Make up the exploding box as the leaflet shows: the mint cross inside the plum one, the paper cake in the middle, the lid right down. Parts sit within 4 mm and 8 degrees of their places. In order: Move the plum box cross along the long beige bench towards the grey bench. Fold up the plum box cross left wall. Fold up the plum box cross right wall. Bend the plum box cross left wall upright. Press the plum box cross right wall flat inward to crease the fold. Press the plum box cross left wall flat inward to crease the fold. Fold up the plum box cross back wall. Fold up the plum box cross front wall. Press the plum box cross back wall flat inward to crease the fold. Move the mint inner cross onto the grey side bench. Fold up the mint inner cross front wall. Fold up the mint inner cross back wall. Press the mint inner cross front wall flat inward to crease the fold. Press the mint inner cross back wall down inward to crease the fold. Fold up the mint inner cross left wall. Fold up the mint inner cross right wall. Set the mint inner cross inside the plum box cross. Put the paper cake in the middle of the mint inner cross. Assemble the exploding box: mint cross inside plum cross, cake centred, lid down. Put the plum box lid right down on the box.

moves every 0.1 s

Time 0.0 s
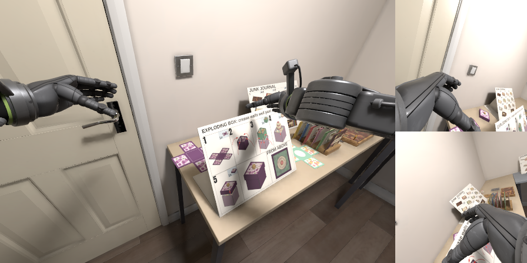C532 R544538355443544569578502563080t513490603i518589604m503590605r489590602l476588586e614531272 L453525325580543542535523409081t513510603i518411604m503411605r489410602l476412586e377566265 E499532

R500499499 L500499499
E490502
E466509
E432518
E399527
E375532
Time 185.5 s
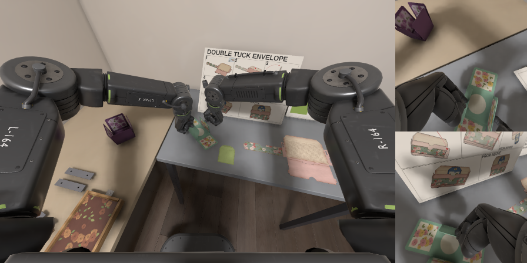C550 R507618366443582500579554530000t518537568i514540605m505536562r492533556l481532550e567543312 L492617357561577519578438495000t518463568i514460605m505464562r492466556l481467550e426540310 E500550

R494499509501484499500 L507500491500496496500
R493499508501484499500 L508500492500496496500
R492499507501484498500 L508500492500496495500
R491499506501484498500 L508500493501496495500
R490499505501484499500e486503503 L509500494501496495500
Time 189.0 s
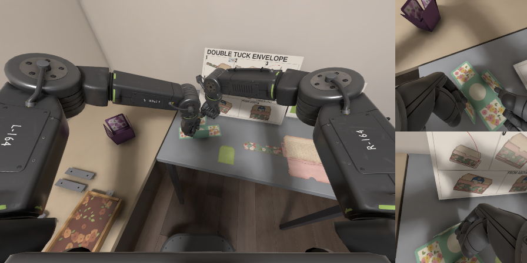C550 R503615370443581483565557550000t518537568i514540605m505536562r492533556l481532550e564545312 L498615353561575524577437502000t518463568i514460605m505464562r492466556l481467550e429539310 E500550

R510483489500508500500 L485483515500502503500
R520489491500517500500 L469489521499503504500
R529496491500528500500 L448499525496505504500
R530501492499534500500e518491494 L434509524492505501500e467511492
R512511492493530500500 L433524517489504496500
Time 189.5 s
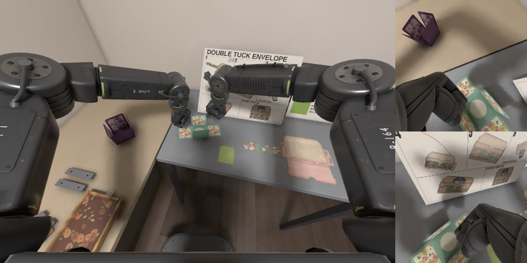C550 R510611367441580497575557533000t518537568i514540605m505536562r492533556l481532550e571541310 L485612361559578518580439501000t518463568i514460605m505464562r492466556l481467550e422539309 E500550

R489521493488521501500 L442535508488503493500
R470530493488512501500 L462539502490502493500
R463534494491505501500 L480536500
R467532495 L495529499
R476527496 L502522498
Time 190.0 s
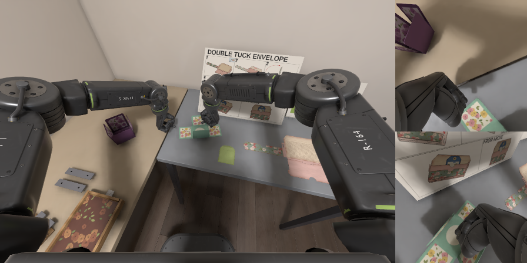C550 R503621365440580498579560511000t518537568i514540605m505536562r492533556l481532550e562547313 L471625362565575507575434506000t518463568i514460605m505464562r492466556l481467550e415548306 E500550

R485522497 L504513498
R491519497
R495517498
R498516499
R500511499
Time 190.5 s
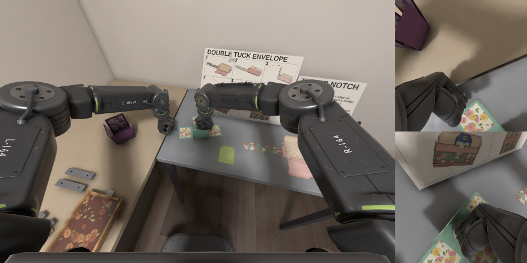C550 R498629365440580498579560511000t518537568i514540605m505536562r492533556l481532550e557553313 L471628362565575507575434506000t518463568i514460605m505464562r492466556l481467550e416550307 E500550

hold
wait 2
Ri499505502
Ri499506502
L501500499
Ri499507502 L502503500
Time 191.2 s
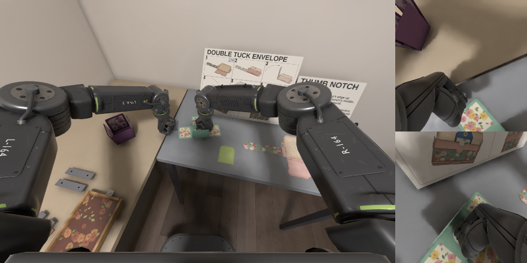C550 R498630365439580499579560511000t518537568i515536603m505536562r492533556l481532550e557554314 L472628363565575507575434506000t518463568i514460605m505464562r492466556l481467550e416550307 E500550

Ri499506502 L504507500
L505507500
Ri499507502 L506505500
Ri499508503 L505502500
Ri498508503 L505501500
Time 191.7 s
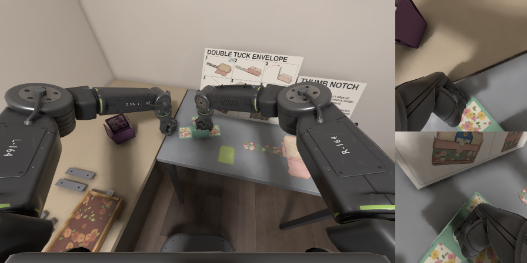C550 R498630365439580499579560511000t518537568i515536603m505536562r492533556l481532550e557554314 L473630363565575507575434506000t518463568i515462604m505464562r492466556l481467550e418552308 E500550

Ri498509503 L505500500
Ri498511503 L506500499i499497501
Ri498513504 L505499499i499496501
L505498499i499496501
L505497499
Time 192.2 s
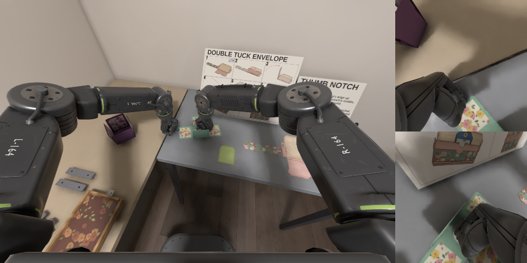C550 R498630365439580499579560511000t518537568i515537604m505536562r492533556l481532550e557554314 L474630363565575507575434506000t518463568i514459604m505464562r492466556l481467550e419552308 E500550

Ri497513504 L505495499500500500500
Ri497514504 L505492499
L505489499
L506487499i500503499
Ri497513504 L507485500i501504499
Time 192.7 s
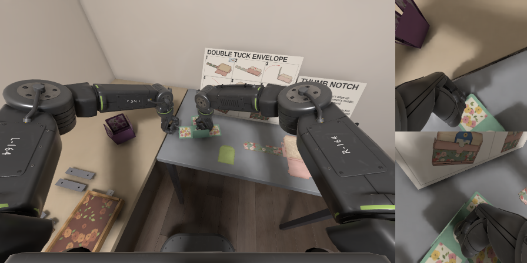C550 R498630365439580499579560511000t518537568i515538604m505536562r492533556l481532550e557554314 L475627363565576508575435506000t518463568i513454606m505464562r492466556l481467550e419550308 E500550

L508485500i501505499
L510485500i501506498
Ri497515504 L511487500
Ri497516504 L511488500i501508498
L502492499i501509497
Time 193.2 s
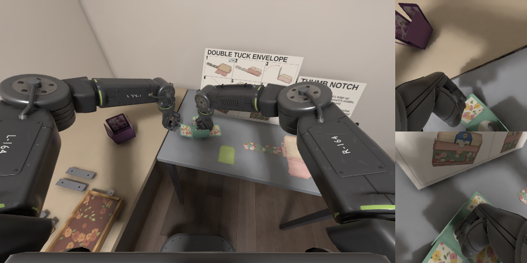C550 R499630366440580499579560511000t518537568i515539604m505536562r492533556l481532550e557554314 L478621364565576508576435506000t518463568i514455606m505464562r492466556l481467550e420547309 E500550

Ri497514503 L490497498
L481508497i501507497
L476516497i500502499
Ri497518504 L483522498
Ri497517504 L493523499i500499501
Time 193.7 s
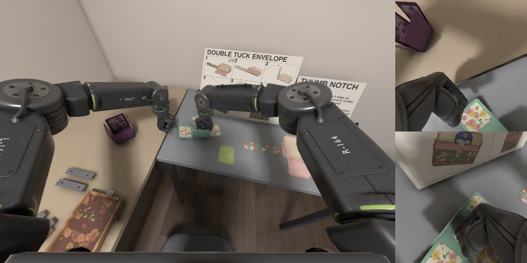C550 R498630366439580499579560511000t518537568i515538604m505536562r492533556l481532550e557554314 L471625363565575507575434506000t518463568i515463603m505464562r492466556l481467550e415549307 E500550

Ri497518504 L500517499i500499501
Ri497518504
Li500498501
Ri497519504 L500501499
Le503498502
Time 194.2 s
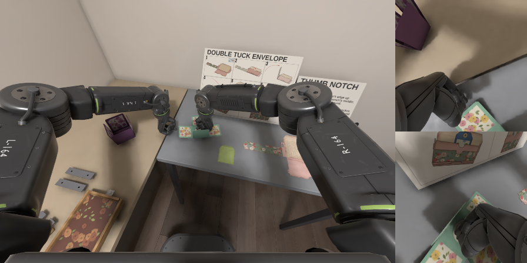C550 R498630366439579499579560511000t518537568i515539604m505536562r492533556l481532550e557554314 L471629363565575507575434506000t518463568i515460604m505464562r492466556l481467550e416551307 E500550

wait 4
Ri497519503
hold
Ri497520503 L501500500
L501500501
hold
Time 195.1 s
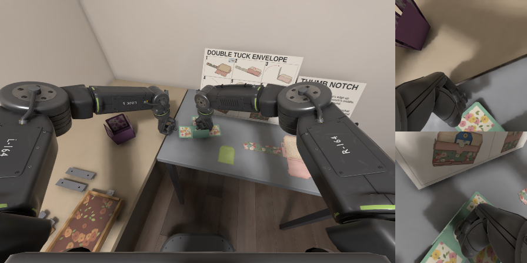C550 R498630366439579499579560511000t518537568i515539604m505536562r492533556l481532550e557554314 L472629363565575507575434506000t518463568i515460605m505464562r492466556l481467550e416550308 E500550

Ri496521503
hold
hold
L503502499500499500500
L507504499
Ri496522503 L510504499
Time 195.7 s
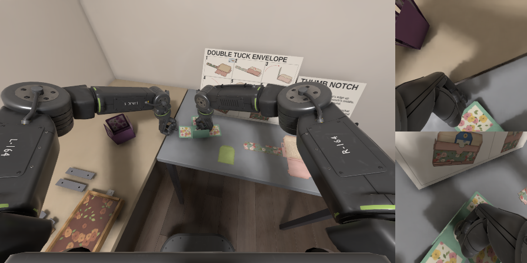C550 R498630366439579499579560511000t518537568i515539604m505536562r492533556l481532550e557554314 L473630363565575508575434507000t518463568i515460605m505464562r492466556l481467550e417551308 E500550

L511502500
L510497500
L509493500
L509487500501500501500
Ri496523503 L509482501502500501500
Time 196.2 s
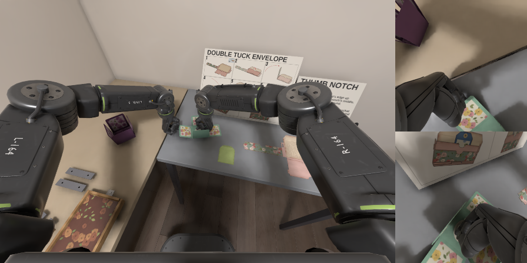C550 R498630366439579499579560511000t518537568i515539604m505536562r492533556l481532550e557554314 L476628363565576508575435507000t518463568i515460605m505464562r492466556l481467550e420550309 E500550

L511479501504500501500
L513479501504500501500
L515481500504500501500
L517482501504500501500
Ri496523503 L520485501504500501500
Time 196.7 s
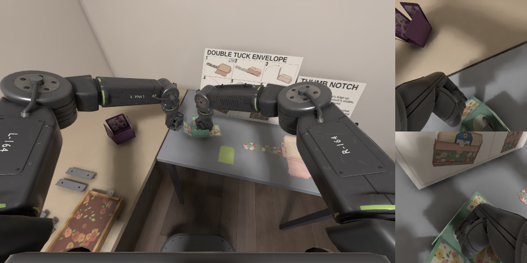C550 R498630366439579499579560511000t518537568i515539604m505536562r492533556l481532550e557554314 L481620364564576512576435503000t518463568i515460605m505464562r492466556l481467550e421546309 E500550

Ri496524503 L522488501504500501500
L523491501
L524493502
L524497502
Ri496524503 L524499502
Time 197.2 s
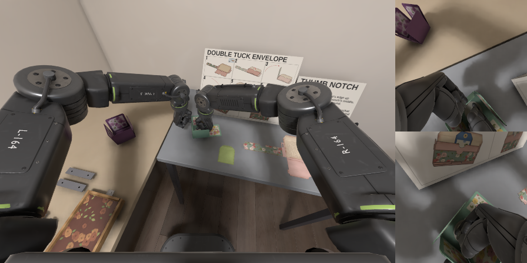C550 R498630366439579499579561511000t518537568i515539604m505536562r492533556l481532550e557554314 L490617365563576514577436501000t518463568i515460605m505464562r492466556l481467550e427544311 E500550

Ri496524503 L518500501
L513499501
L508495500
L506492500
R500501499t500499500i496525503 L503488500i500502499
